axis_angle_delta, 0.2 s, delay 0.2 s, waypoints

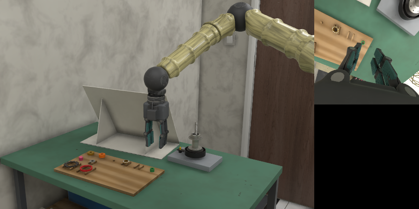R 657 -362 139, 0 0 -100, -95 32 0, 38. Base. Camera 602 862 614, 4 -96 -27, -100 -4 0

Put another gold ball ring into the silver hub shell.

position: 5.5 -2.4 -2.4; rotation: 0.19 -0.24 0.95 1.9
base: 0.1 0.0 0.0
